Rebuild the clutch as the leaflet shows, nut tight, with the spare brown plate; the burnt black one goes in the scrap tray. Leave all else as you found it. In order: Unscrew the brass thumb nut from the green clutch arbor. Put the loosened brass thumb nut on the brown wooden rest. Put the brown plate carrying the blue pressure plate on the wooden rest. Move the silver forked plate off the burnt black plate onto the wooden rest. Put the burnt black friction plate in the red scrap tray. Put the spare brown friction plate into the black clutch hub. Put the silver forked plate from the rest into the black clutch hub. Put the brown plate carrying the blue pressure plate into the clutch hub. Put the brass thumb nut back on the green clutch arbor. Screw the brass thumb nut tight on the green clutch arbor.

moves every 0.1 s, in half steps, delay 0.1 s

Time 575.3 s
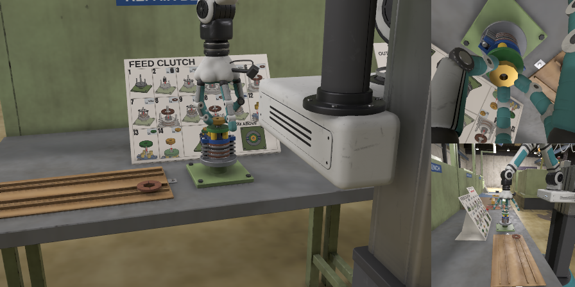C518 R500564504500600500400500498028t500478646i598468641m512519646r488518646l403468641e544428449

R504496500500398500500
R506496500500400500500i497501501l503501501
R506496500500400500500i497501502l503501501
R506496500502398501500i496501502m488475484
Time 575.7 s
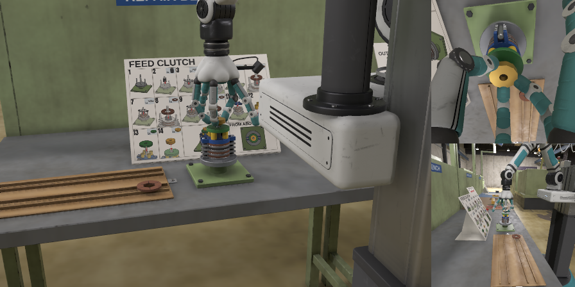C518 R500564504500600499436500423028t500478646i593470643m511520646r487518646l410471644e544428449

R504496500502398501500
R504496501500406500500
R506490502500442500500
R506484502500478500500
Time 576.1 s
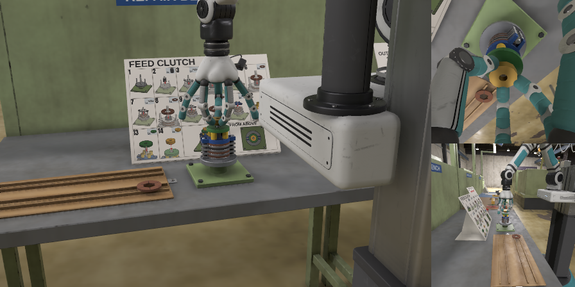C518 R500564504500600499502499400028t500478646i590471645m511520646r487518646l411471645e545428449

R504478501
R504474501t500527483i499500500m490475483r515479484
R504476501502502501500
Rt500513491m488483487r512484488
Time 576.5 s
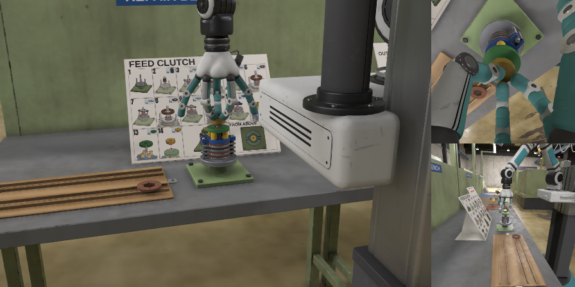C518 R500561504500600500506500400000t500497635i589471645m507506639r494507639l411471645e546427448

Rt500504498m492494495r506493495
Rt500482512i524493484m505511508r494510508l476492484
Rt500488509i523493485m502507505r497506505l477492485
Rt500487508i513496491m504509506r496508506l487496491
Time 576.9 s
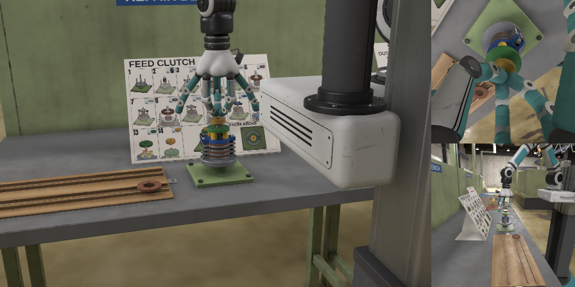C518 R500561504500600500506500400001t500494638i595469642m507507641r493507641l405469642e546427447

Ri507498494l494498494
R501498496t500497501
Rt500498500m501501500l496499497
Rr499501500
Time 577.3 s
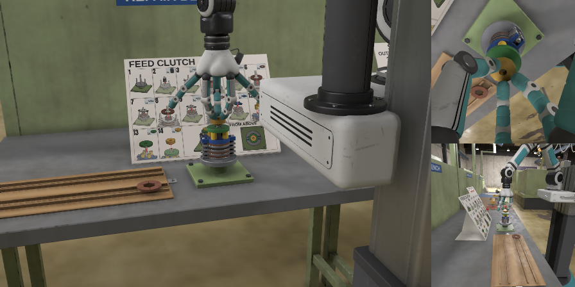C518 R500561504500600500506500400021t500481646i612464630m511515647r489515647l389464630e546426447

hold
hold
Rt500497500m502503500r498503500
Rt500493500m504506500r496506500
Rt500490500m506508500r494508500
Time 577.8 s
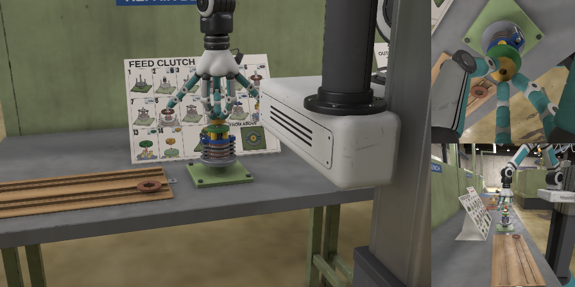C518 R500561504500600500506500400023t500480646i613464629m511516646r488516647l387464629e546426447

Rt500489500m507509500r493509500
hold
hold
hold
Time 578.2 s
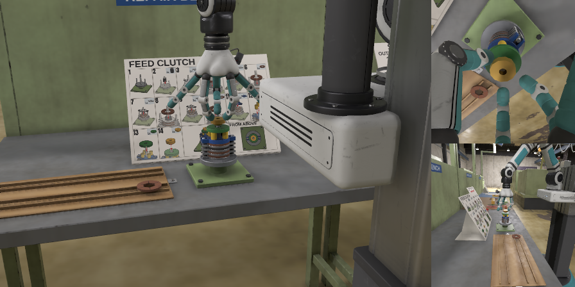C518 R500561504500600500506500400048t500467646i613464629m519525646r481525647l387464629e546426447

hold
R503498499500516500500
R503500499500546500500
R503502499500572500500
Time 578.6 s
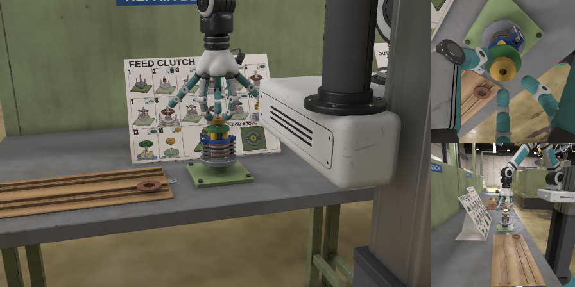C518 R500561504500600500501500400051t500466646i613464629m520527646r480527647l387464629e546426447

R503502499502590501500
R503502499502598501500
R503502497500600500500
R503504497500602500500
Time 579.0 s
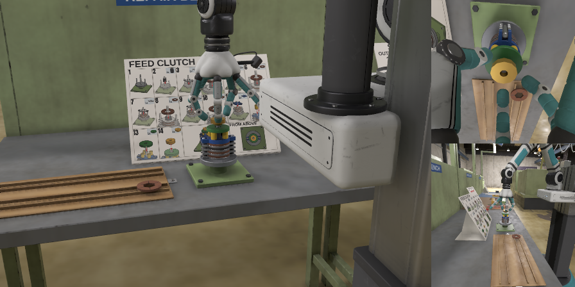C518 R500562504500600500434500425051t500466646i613464629m520527646r480527647l387464629e546427447

R503504499500602500500
R503502499500600500500
R503502499500600500500
R503504499500600500500
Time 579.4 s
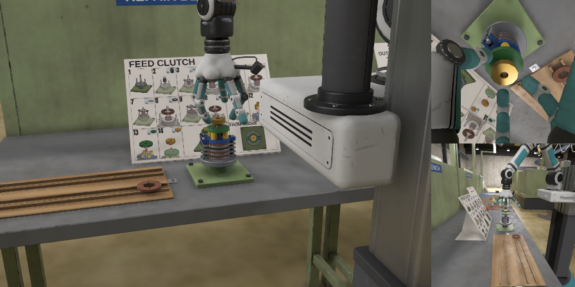C518 R500563504500600500400500492051t500466646i613464629m520527646r480527647l387464629e545427448

R501504498500602500500
R501502498500594500500
R503500499500580500500
R503500499502554501500
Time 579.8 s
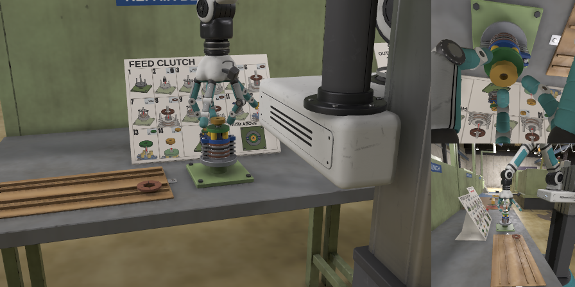C518 R500564504501600500420501560051t500466646i613464629m520527646r480527647l387464629e545428449

R503500499502524501500
hold
hold
hold
hold
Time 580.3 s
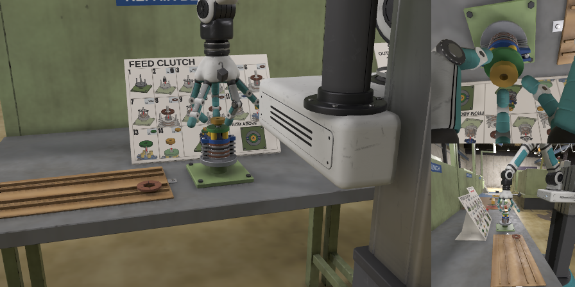C518 R500564504500600500431500573051t500466646i613464629m520527646r480527647l387464629e545428449

R503498499499498502500t500503500m498498500r502497500
R503498499499494502500t500506500m496495500r504494500
R503498499500484500500t500509500m494493500r506492500
R503498497500470500500t500510500m493491500r507491500
R501498496500442500500t500504500m497496500r504496500
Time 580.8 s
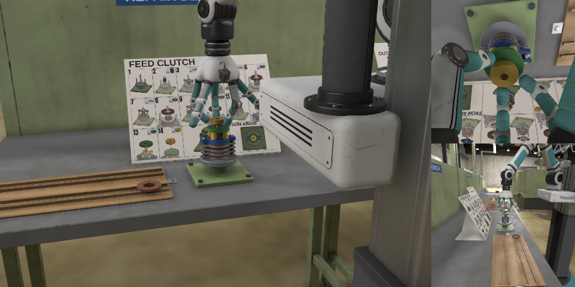C518 R500564504500600500427500569040t500472646i613464629m517523646r484522647l387464629e545428449

R503496499500416500500t500502500m501500500
R503498499500404500500t500510495i498500502m495491495r507492495l502500501
R503498499500404500500t500521488i494502505m488483489r512484489l504501504
R503498497500404500500t500527482m483477484r516478483l506502505
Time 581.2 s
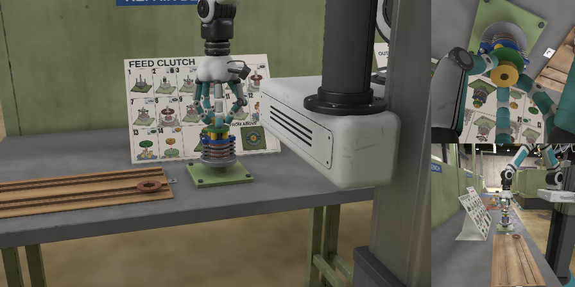C518 R500564504500600500402500519032t500477646i613464629m515520647r486519647l388464630e545428449

R503496497500402500500i494502505m484478484l506502505
R503496497500402500500t500525484i494502505l506502505
R503496497500404500500i494502505r517480484l506502505
R503498497500404500500i494502504l506502504
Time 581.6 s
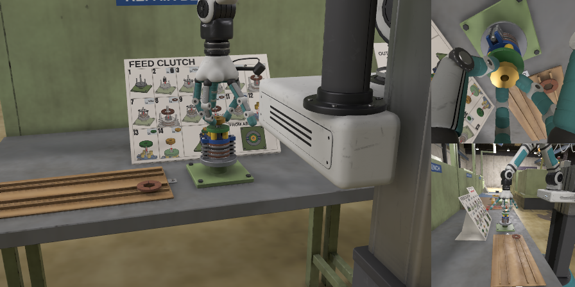C518 R500564504500600500414500448029t500479645i605466636m513520646r486517646l394466635e545428449

R503498497500404500500i494502504l506502504
R505498498500404500500i494502504r518481484l506502504
R505496498500410500500i494502504l507502504
R505490498500444500500
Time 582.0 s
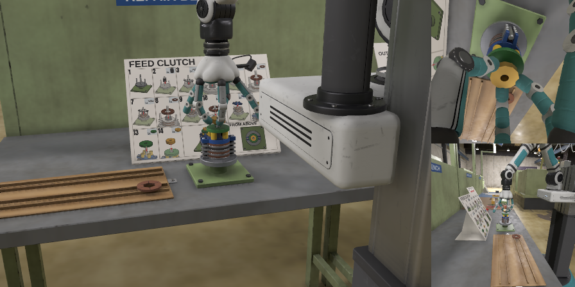C518 R500564504500600500471500404029t500479645i598468641m513520646r486517646l402468641e545428449

R505484498500480500500
R505482498i499500500l503501501
R505484498
R503488499m483478484r517481485l503501501
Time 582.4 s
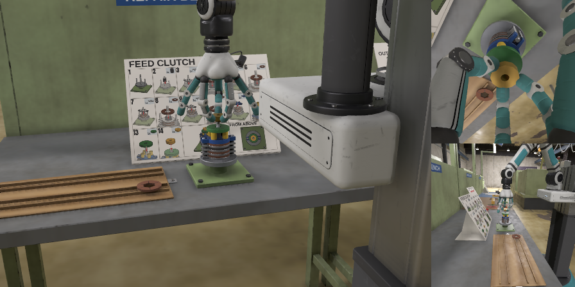C518 R500562504500600500496500400029t500479645i593470644m515519646r487517646l408470644e546427448

Ri498501501
hold
hold
hold
hold
